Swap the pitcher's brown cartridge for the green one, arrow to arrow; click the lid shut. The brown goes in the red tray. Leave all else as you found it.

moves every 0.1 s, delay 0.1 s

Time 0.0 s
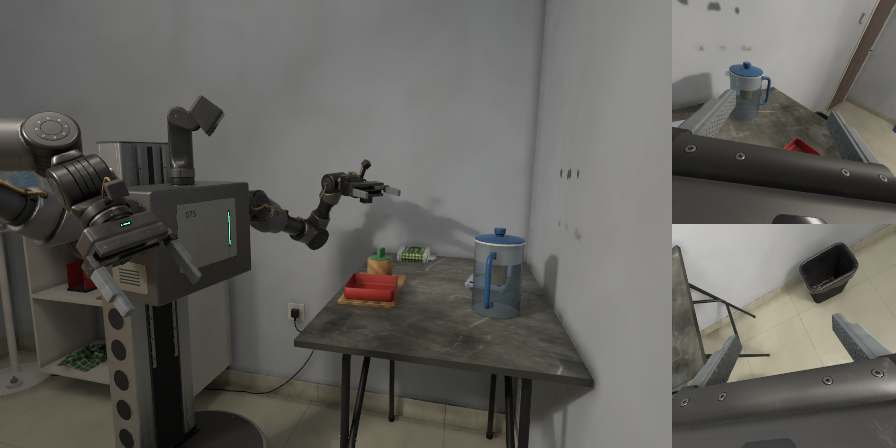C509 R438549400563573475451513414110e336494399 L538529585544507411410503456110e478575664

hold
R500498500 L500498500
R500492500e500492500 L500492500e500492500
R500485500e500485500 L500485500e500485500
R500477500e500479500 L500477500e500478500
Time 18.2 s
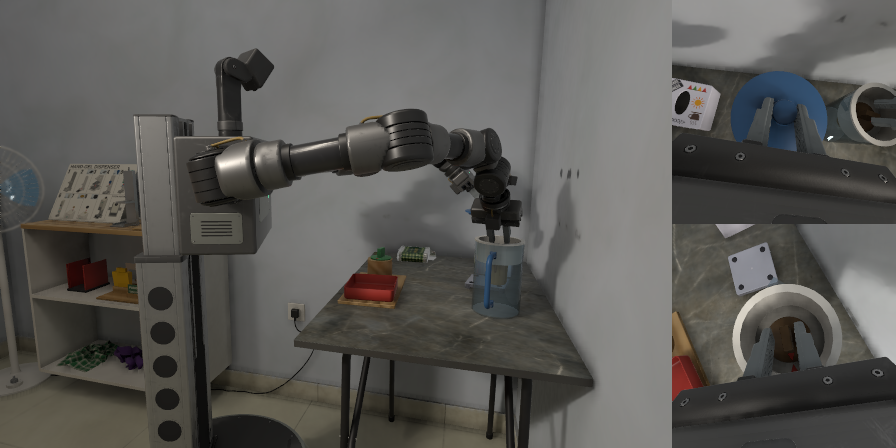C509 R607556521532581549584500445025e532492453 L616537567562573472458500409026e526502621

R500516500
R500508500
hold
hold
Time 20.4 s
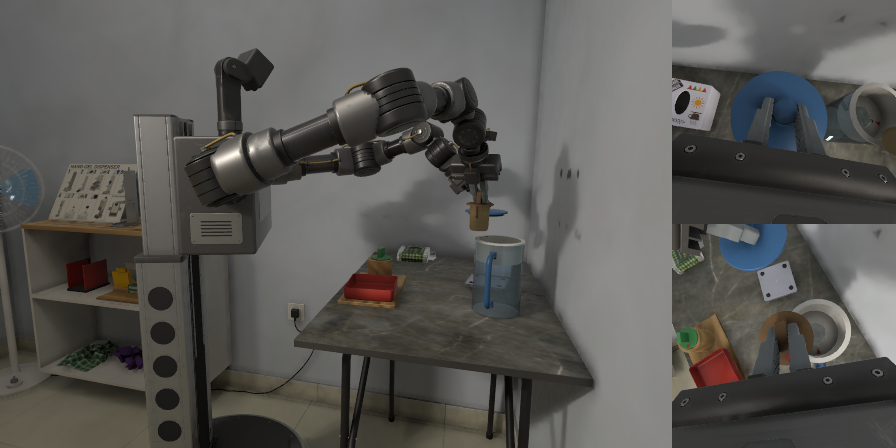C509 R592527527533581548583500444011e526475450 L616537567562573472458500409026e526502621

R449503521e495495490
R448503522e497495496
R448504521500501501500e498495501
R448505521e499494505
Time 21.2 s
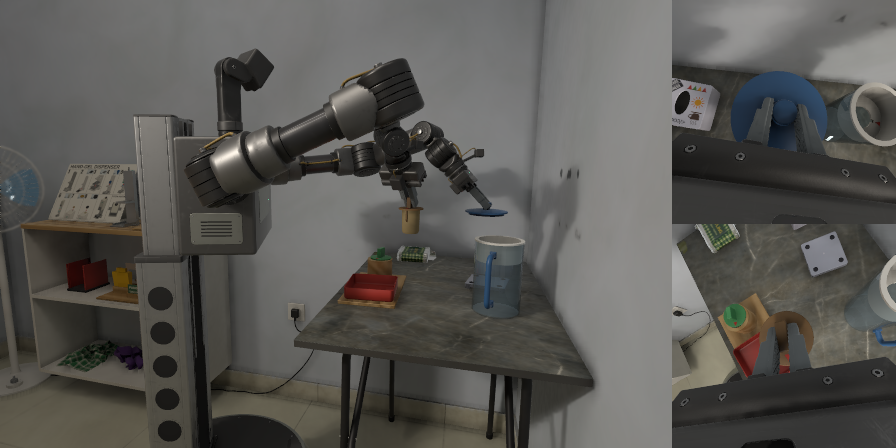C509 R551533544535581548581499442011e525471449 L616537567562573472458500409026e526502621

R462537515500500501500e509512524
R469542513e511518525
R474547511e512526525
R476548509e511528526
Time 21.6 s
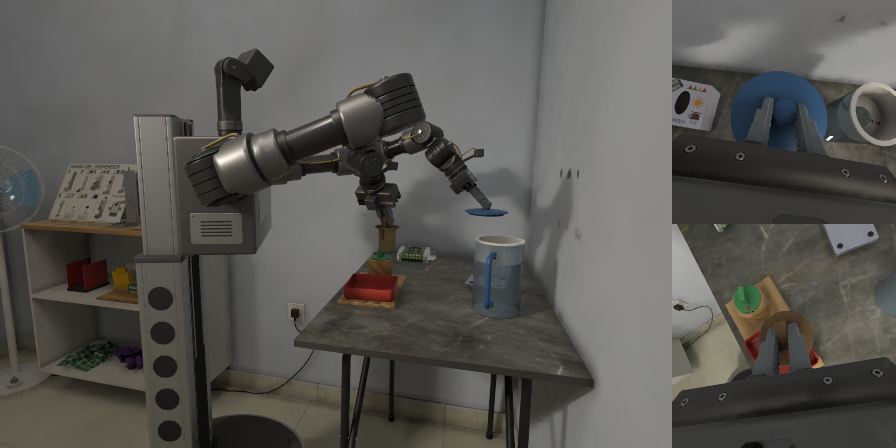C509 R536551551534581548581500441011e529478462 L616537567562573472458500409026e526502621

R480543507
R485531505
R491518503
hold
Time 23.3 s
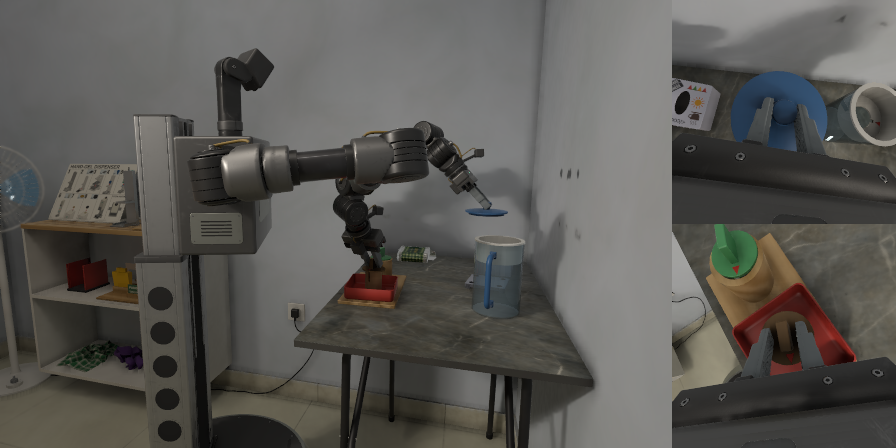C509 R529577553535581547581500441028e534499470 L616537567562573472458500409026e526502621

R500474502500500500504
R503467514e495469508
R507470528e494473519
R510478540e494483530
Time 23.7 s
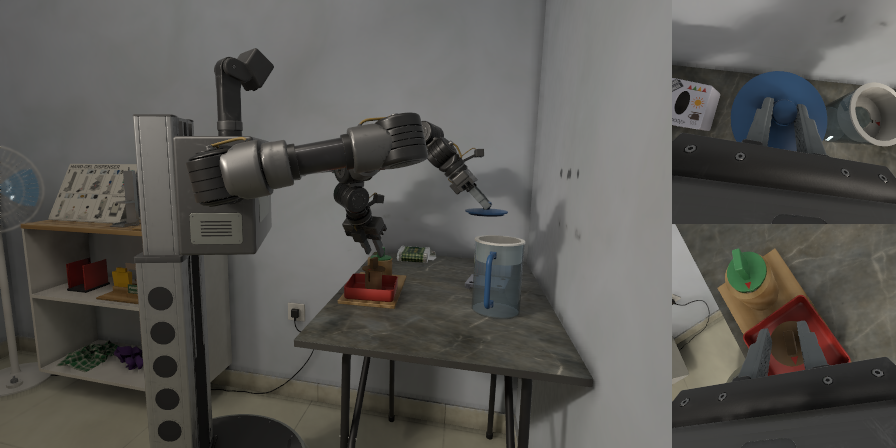C509 R530568557534581547581500441032e533491471 L616537567562573472458500409026e526502621

R512488546e494493536
R512495549
R512500548
R511502541
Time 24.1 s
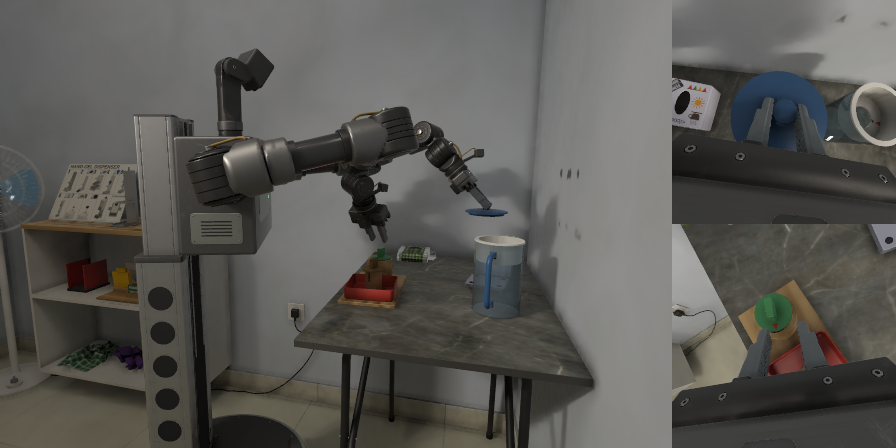C509 R535563575534581547581500441032e530487485 L616537567562573472458500409026e526502621

R509502532
R505501518
R501501506
R500500500
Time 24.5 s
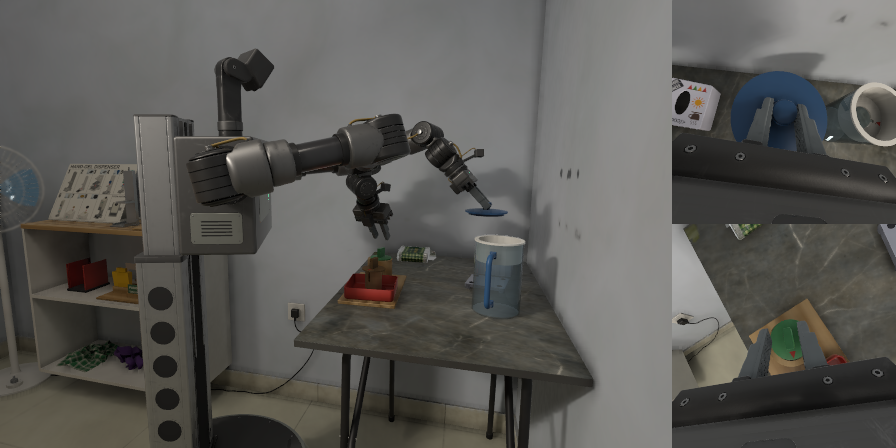C509 R538564587534581547581500441032e528490497 L616537567562573472458500409026e526502621

hold
R500502500501499500494
R500513500500498500500
R500524500500497500500
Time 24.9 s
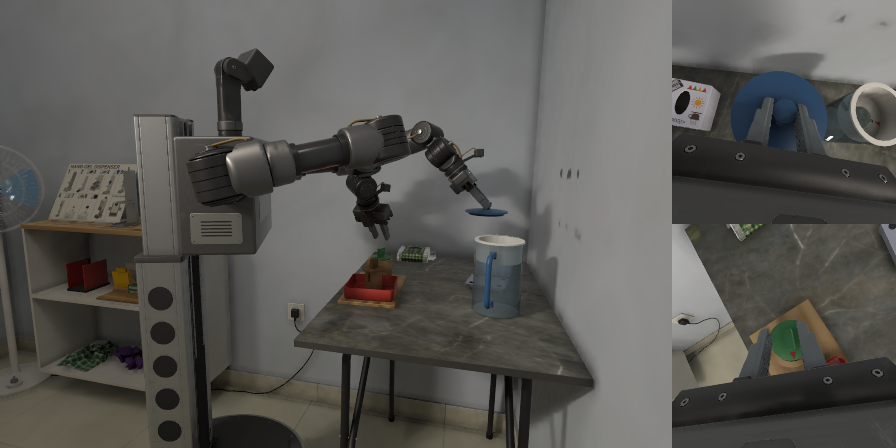C509 R538566587534581548581500442026e529491496 L616537567562573472458500409026e526502621

R500527500
R500524500
R500519500
R499514500
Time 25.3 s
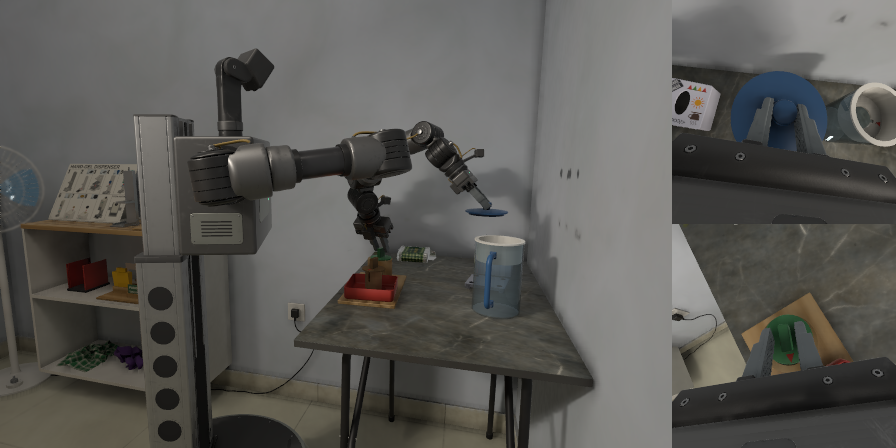C509 R538575587533581548582500443026e530498496 L616537567562573472458500409026e526502621

R499508499
hold
hold
R500499500500500500474
hold
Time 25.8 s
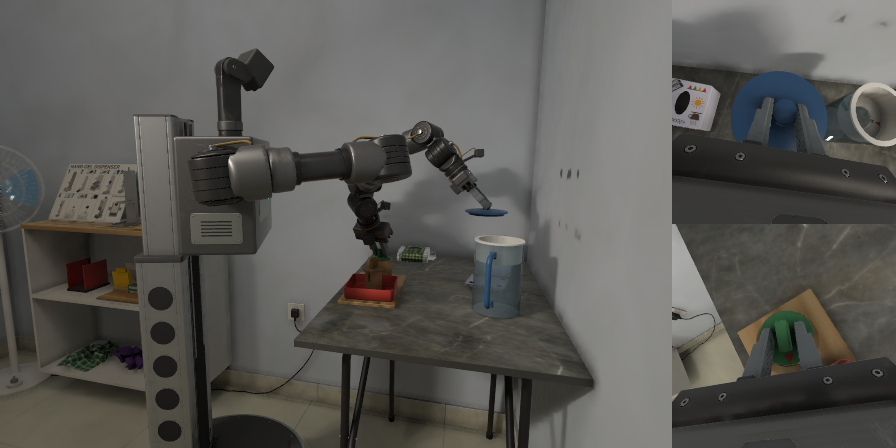C509 R538578587533581549582500443026e530501496 L616537567562573472458500409026e526502621

hold
hold
hold
hold
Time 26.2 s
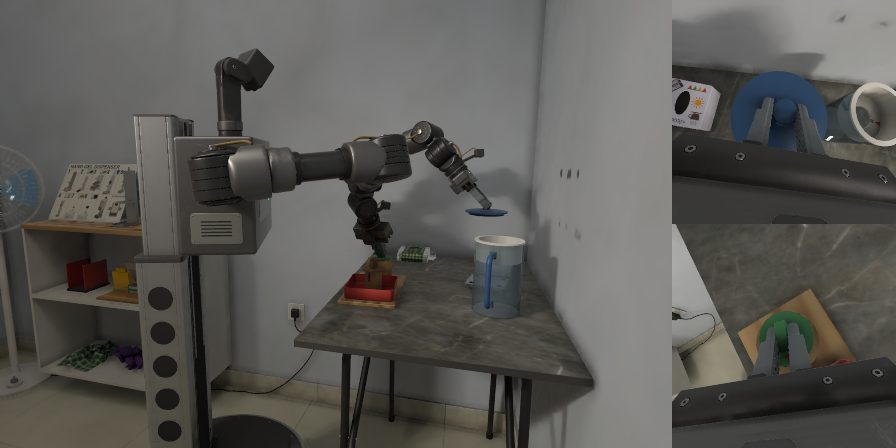C509 R538578587533581548582500443011e530501496 L616537567562573472458500409026e526502621

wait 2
R500489500
R500478500
R500467500
R499461500
R500454500
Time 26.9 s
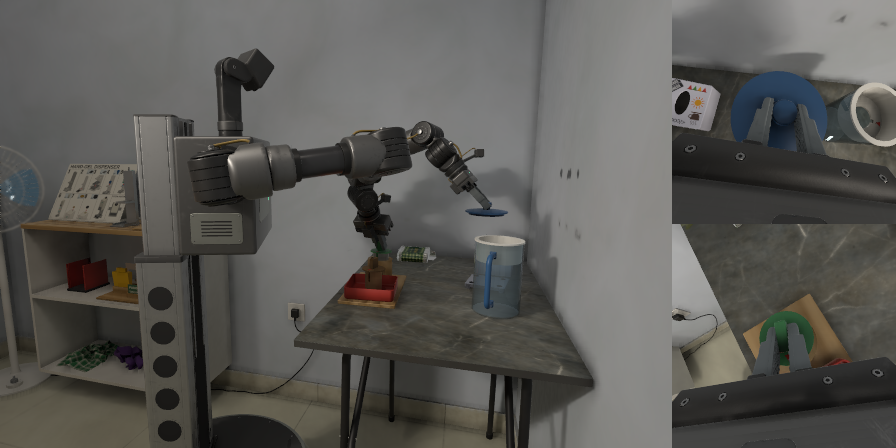C509 R538568587533581549582500443011e529492496 L616537567562573472458500409026e526502621

R501450499e492462496
R505448495
R510449490
R520458480500499500500
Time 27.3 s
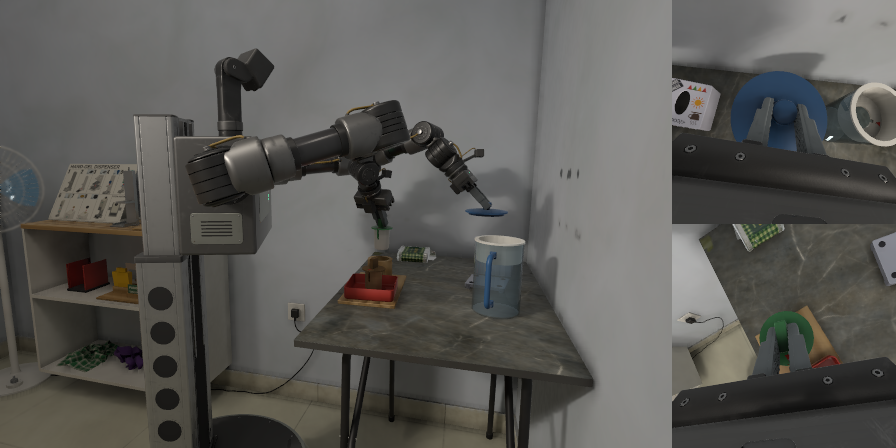C509 R539550586533581548582500443011e527481494 L616537567562573472458500409026e526502621

R530469472
R537478466
R539483463
R539486463
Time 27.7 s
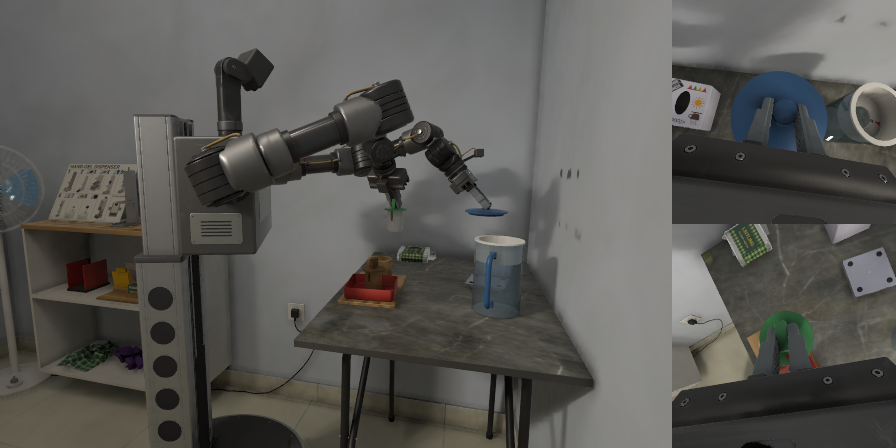C509 R552536574532581549583501444011e527474477 L616537567562573472458500409026e526502621

R540486463
R539487463500500499500
R540488462
R540489462
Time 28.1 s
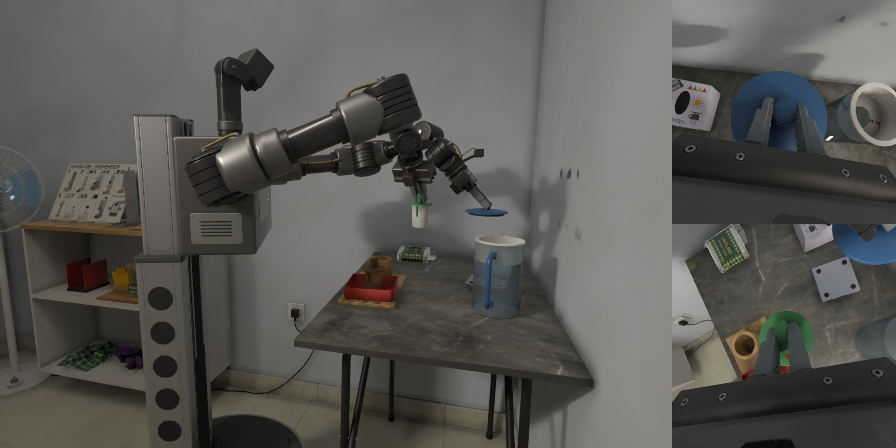C509 R568530558533581549583500444011e528473464 L616537567562573472458500409026e526502621

R539491462
R540492462
R540494462
R540497462
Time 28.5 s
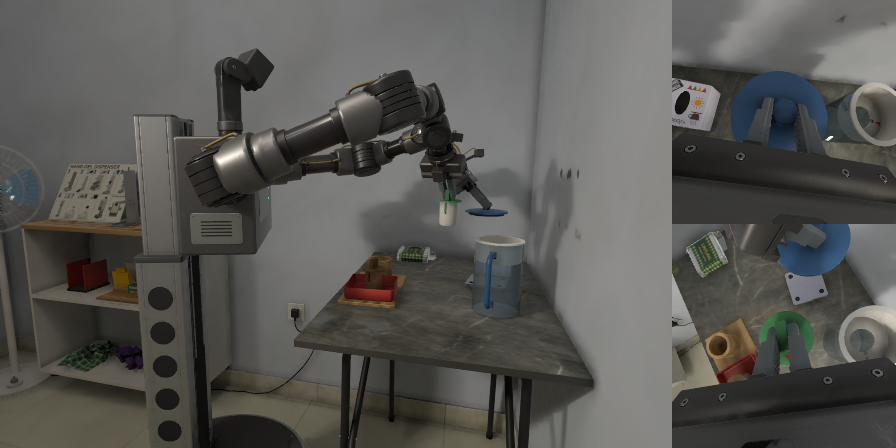C509 R582527544533581549583500444011e527474458 L616537567562573472458500409026e526502621

R541500462500500500500
R539504464
R536508466
R527519474500500499500
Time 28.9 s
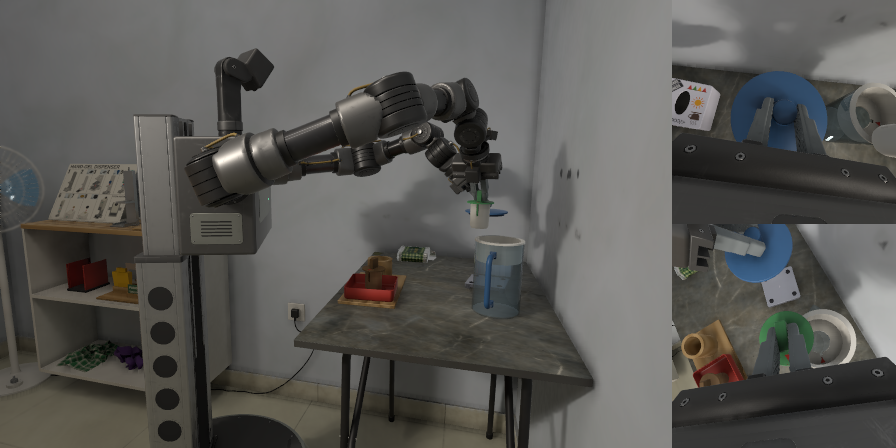C509 R601527527532581549583501445011e528477456 L616537567562573472458500409026e526502621

R517529484
R508532492
R502526497
R499515500
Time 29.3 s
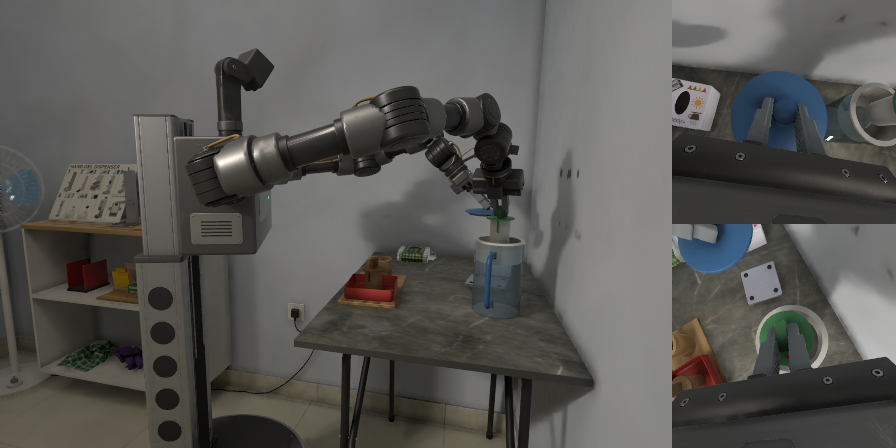C509 R607537521533581549583500445011e530482455 L616537567562573472458500409026e526502621

R499504500500500500500
hold
hold
R500505501
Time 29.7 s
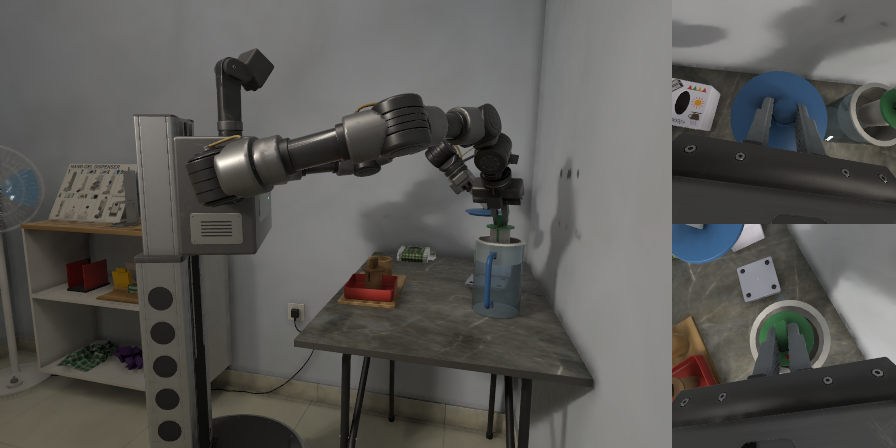C509 R607541521533581549583500445011e530485454 L616537567562573472458500409026e526502621

R500510501
R499513501
R499512500
R499512500
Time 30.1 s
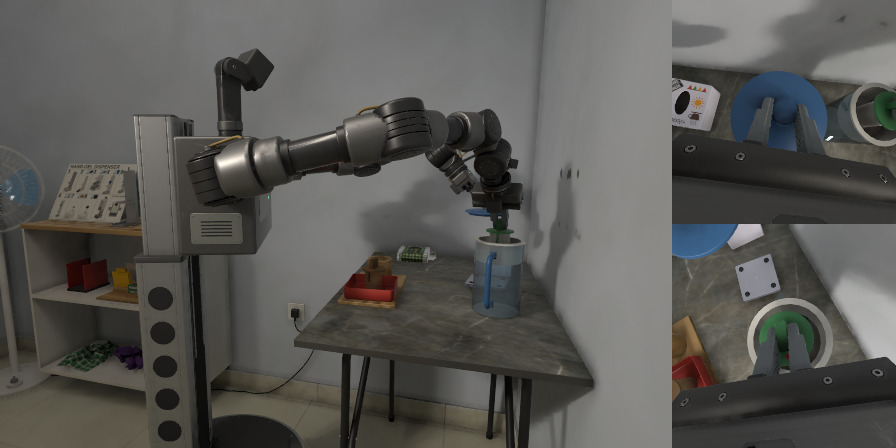C509 R607545521532581549583500445011e531487453 L616537567562573472458500409026e526502621

R500511499
R500506500
R500502500
hold
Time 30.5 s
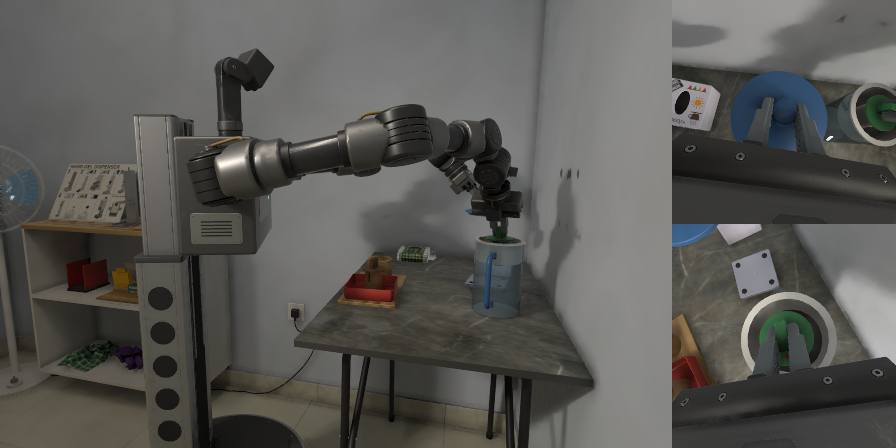C509 R607549521533581549583500445011e531490453 L616537567562573472458500409026e526502621

hold
R499510500
R499520500
R500526500
R500523500
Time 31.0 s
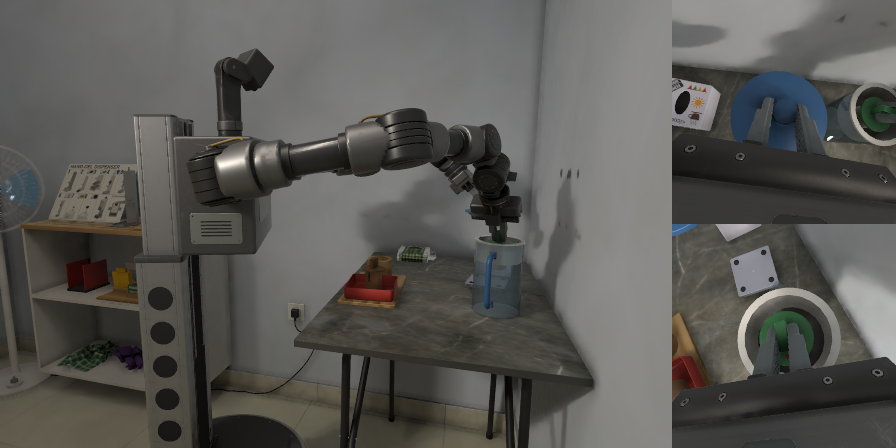C509 R607553521532581549583500445011e532492452 L616537567562573472458500409026e526502621

R499520500
R499513500
R500507500
hold
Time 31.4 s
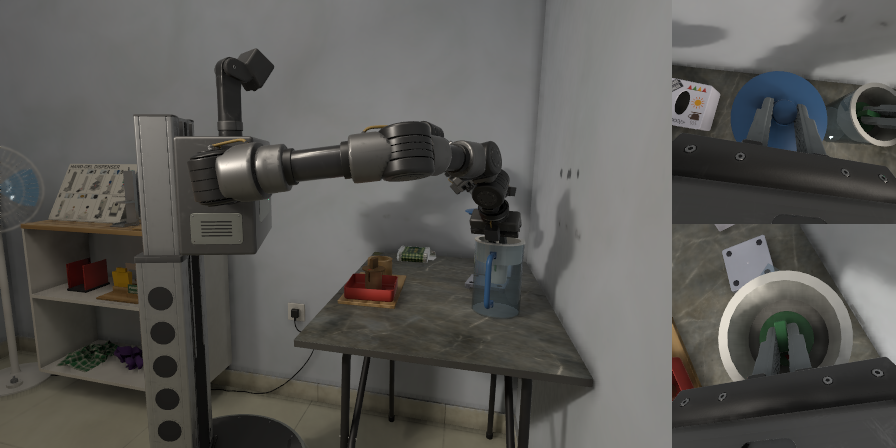C509 R607562521533581549583500445011e533497452 L616537567562573472458500409026e526502621

hold
hold
R500501500500500500515
hold
hold
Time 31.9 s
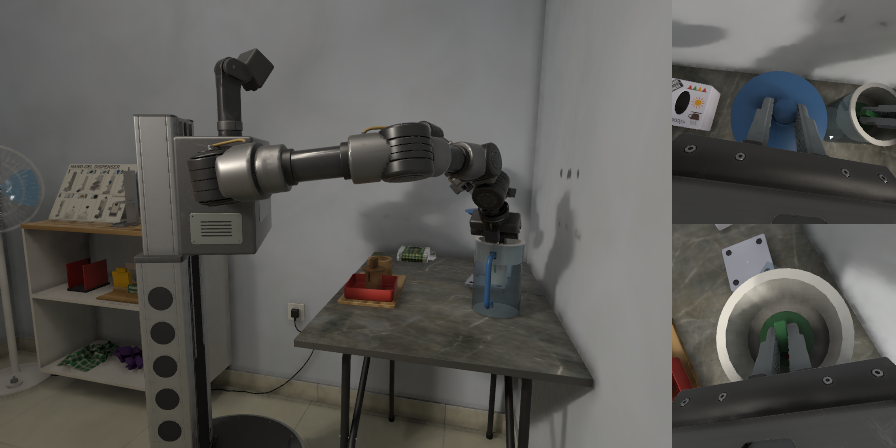C509 R607562521532581549583500445011e533497452 L616537567562573472458500409026e526502621

hold
hold
hold
R500493499
R500479499
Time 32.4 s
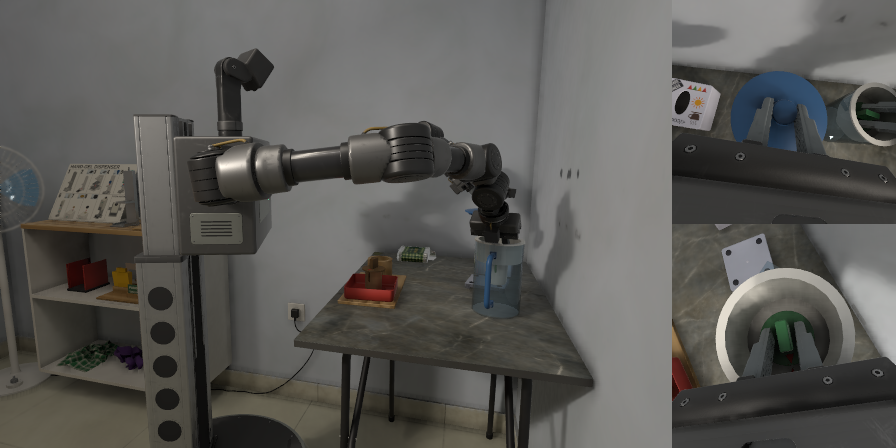C509 R607562521532581549583500445026e533498452 L616537567562573472458500409026e526502621

R499462498500500500540 L498500493
R496451496500500499540 L496500481
R489451486502500499540 L494501466
R481462471504500498540e484479455 L493501455
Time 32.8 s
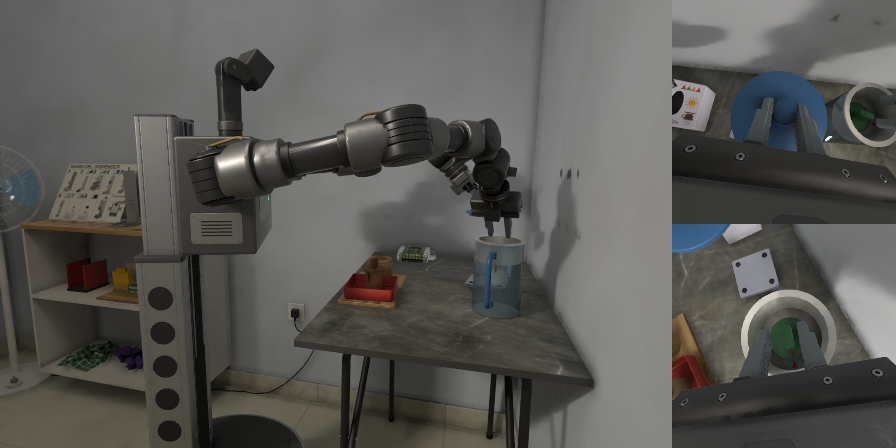C509 R606546520533580549583499445039e531490451 L615537562562573472458500409026e527502619

R474473459505500497540 L492501448
R471478455506500496529 L491501446
R472481459506499497500 L491501447
R476484466505499498500 L491501448
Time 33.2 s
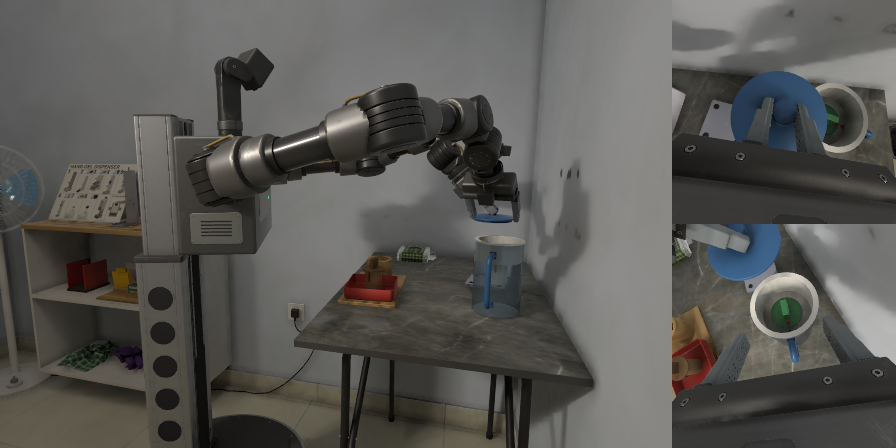C509 R596535504537575555583499444089e523484430 L612538541562574472458500409026e529502606

R483489477503499498500 L492504450
R492496489502500499500 L493507454
L495511466
L497516482
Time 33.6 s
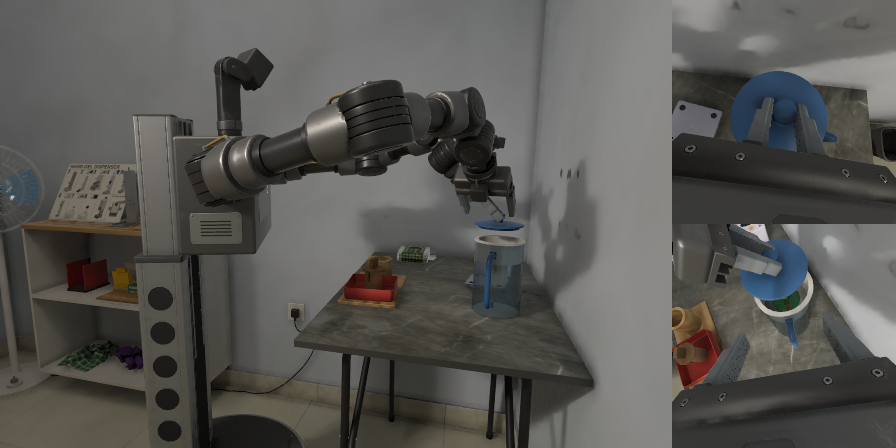C509 R590531496539572558583500445089e515485416 L608540521562573472458500409026e529501590

L499515496
L499508500
hold
hold
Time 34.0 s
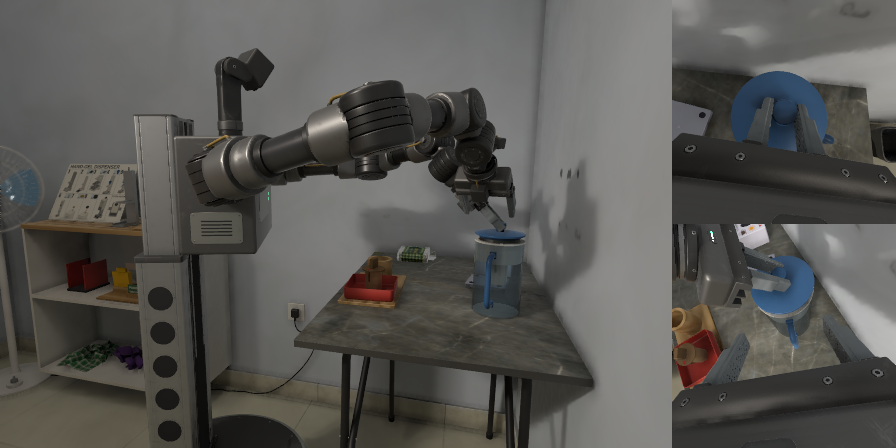C509 R590531496538572558584500445089e515485416 L608545519562573472458500409026e528504586

hold
L500502501
L501504501
L500505501
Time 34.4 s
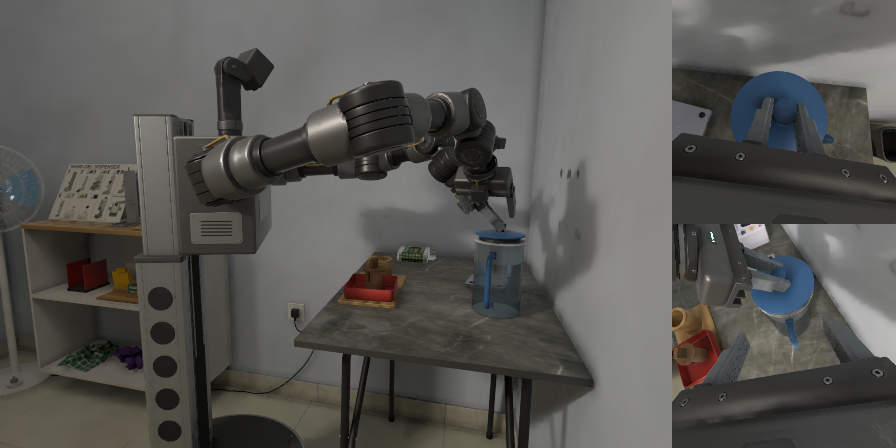C509 R590531496538572558583500445089e515485416 L608545519562573472458500409026e528504587

L500506500
L500506500
L500507500
L500507500
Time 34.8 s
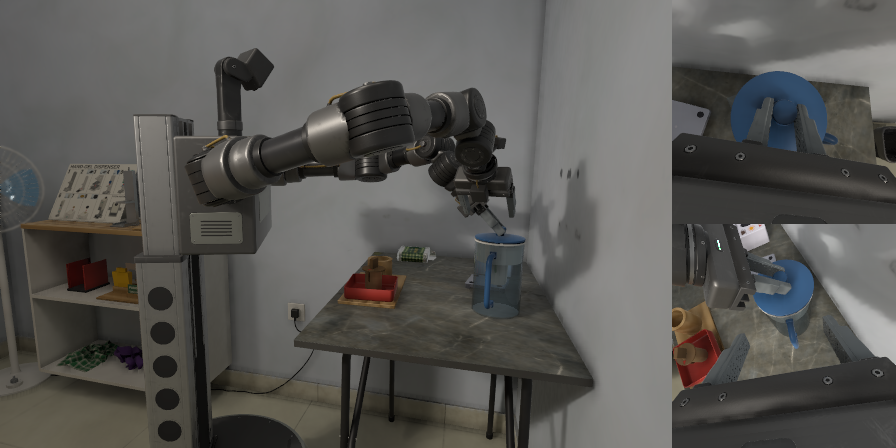C509 R590531496538572558583500445089e515485416 L608548519562573472458500409026e529506587

L500507501
L500509501
L500511501
hold
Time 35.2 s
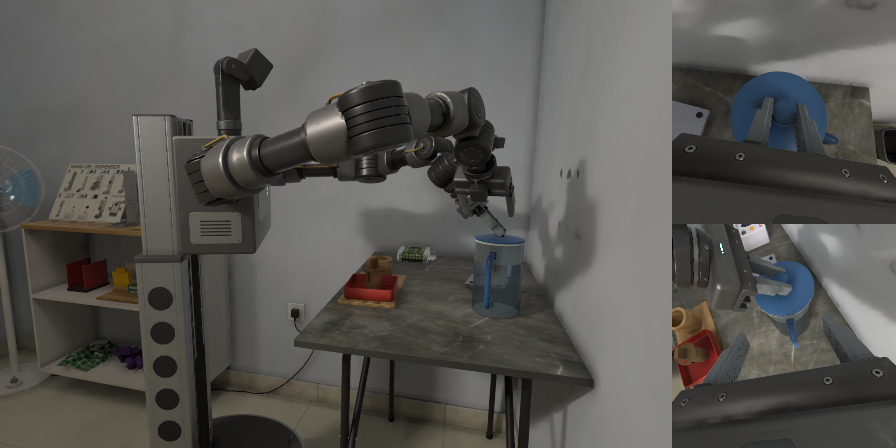C509 R590531496538572558583500445089e515485416 L608548519563572472459500409026e529507587

L500509501
L500506501
L500502500
R501500500 L500498501
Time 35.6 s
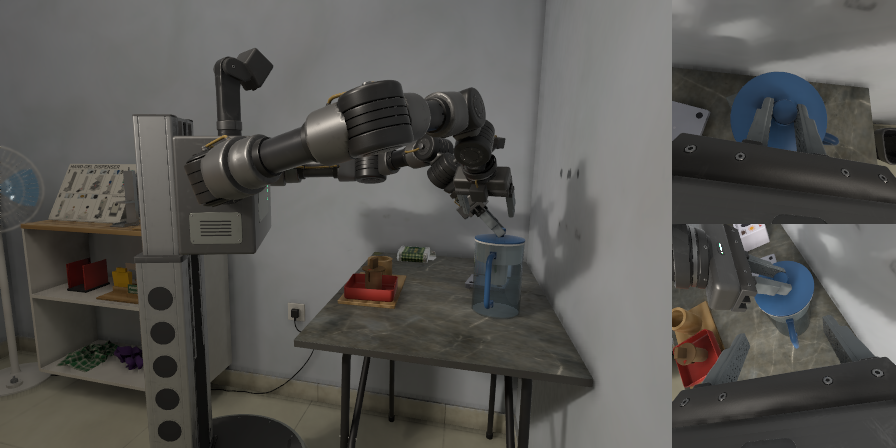C509 R590531496538572558583500445089e515485416 L608548519563572472459500409026e529507588

L500494501
L500493500
hold
hold
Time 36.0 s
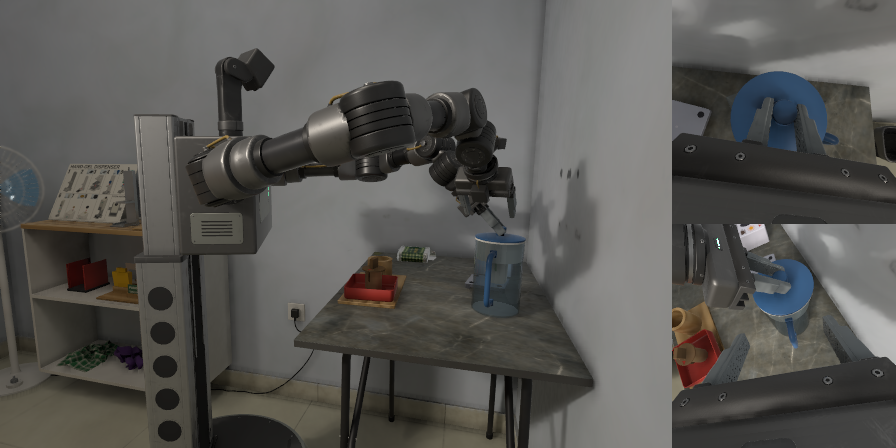C509 R590531496538572558583500445089e515485416 L608547519562574472458500409026e529505587

hold
hold
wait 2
L499501501
L499504501500500500530
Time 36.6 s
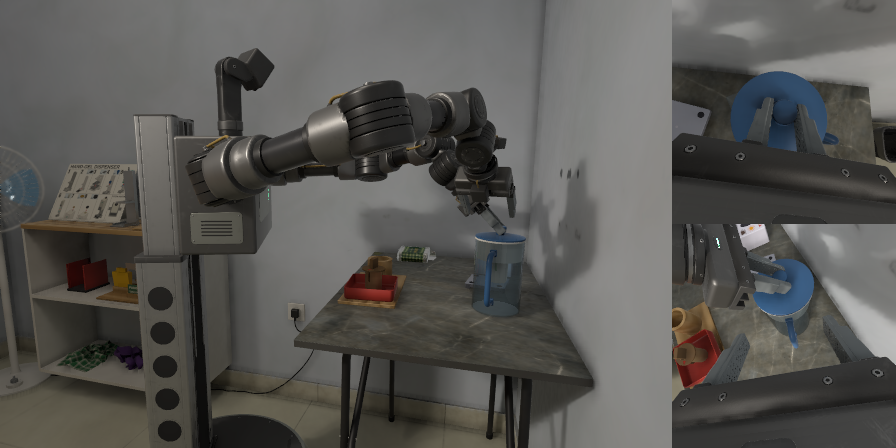C509 R590531496538572558583500445089e515485416 L608547519562574472458500409026e528505587

Le500508500
L499501500
hold
L499498500500500500514
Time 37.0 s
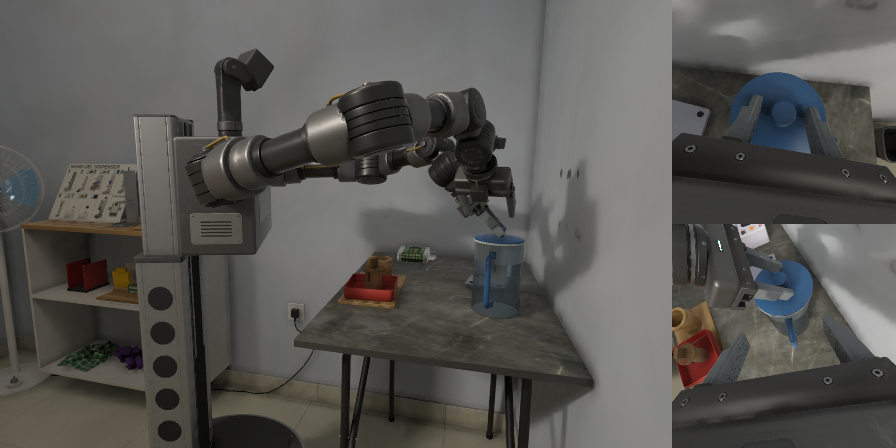C509 R590531496538572558583500445089e515485416 L608548519562574472458500409056e529507587

L495488502
L491477504
L489470505
L488470506
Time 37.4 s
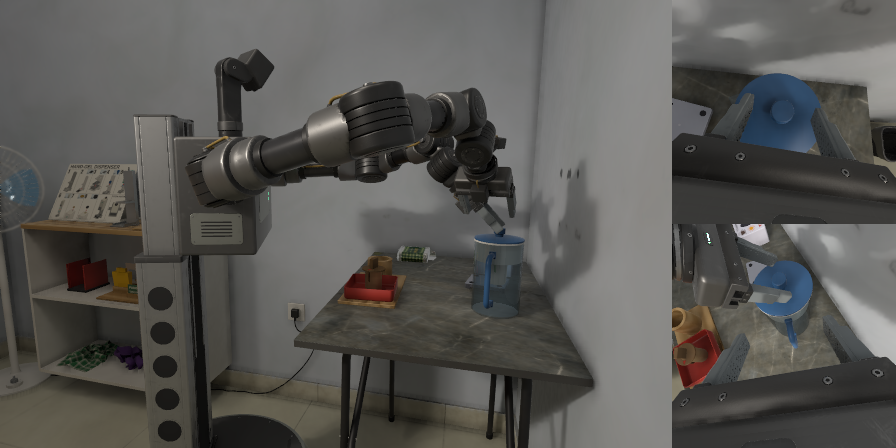C509 R590531496538572558583500445089e515485416 L606543520562573472458500409070e529505588

L488469505
L489471505
L489470505e497475505
L489472505e496470507
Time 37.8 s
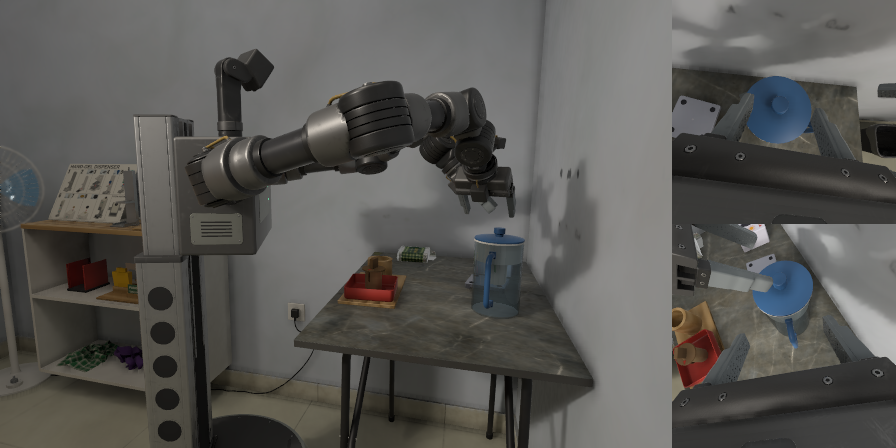C509 R590531496538572558583500445089e515485416 L601530522562573472458500409070e528495591

L493481503e496479505
L497494501e498492502
hold
hold
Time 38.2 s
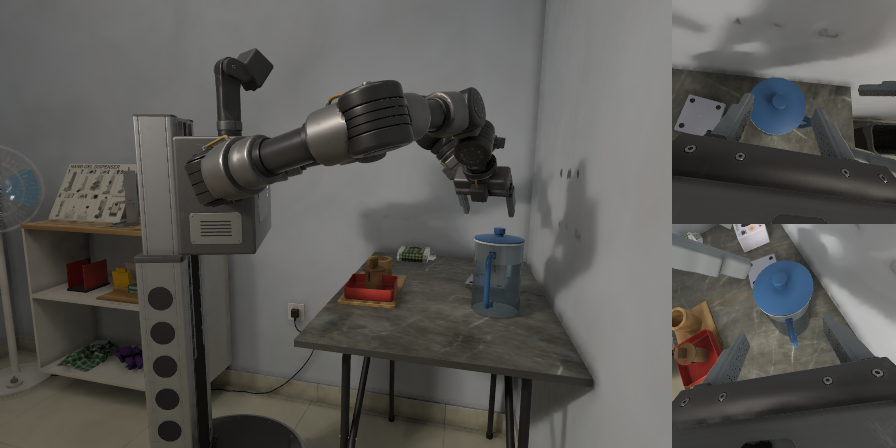C509 R590531496538572558583500445089e515485416 L599523523562573472459500409070e527489592

hold
hold
hold
hold
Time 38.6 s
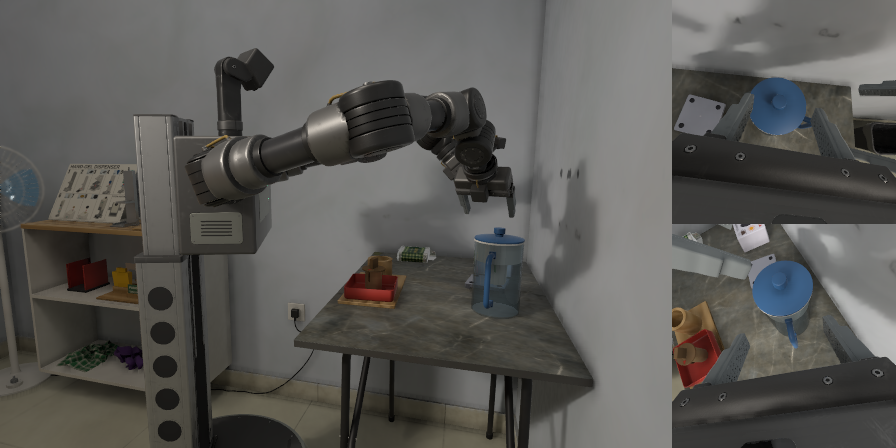C509 R590531496538572558583500445089e515485416 L599524523562573472458500409070e527490592

hold
hold
hold
hold
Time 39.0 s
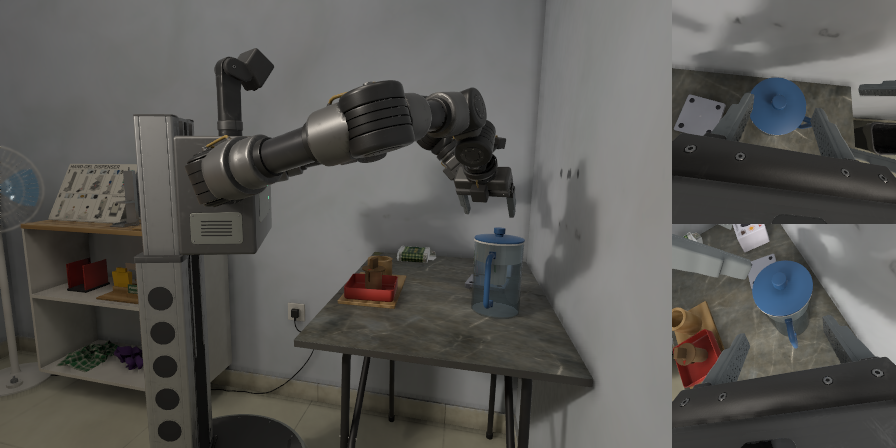C509 R590531496538572558583500445089e515485416 L599524523562573472458500409070e527490592

hold
hold
hold
hold
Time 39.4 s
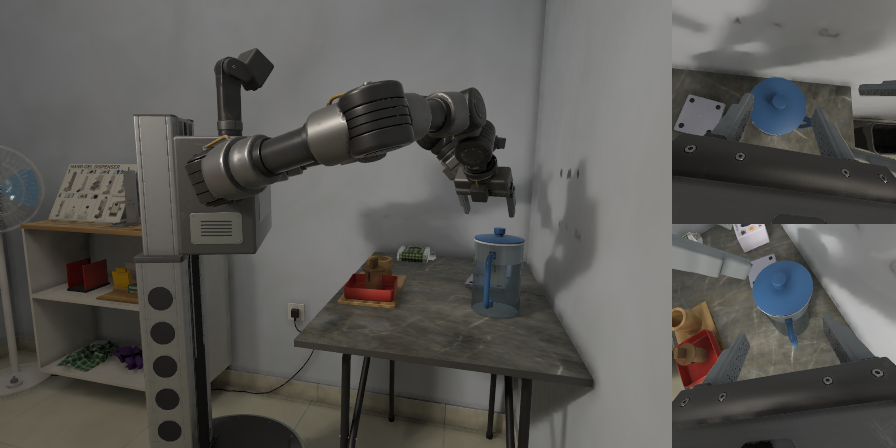C509 R590531496538572558583500445089e515485416 L599524523562573472458500409070e527490592

done
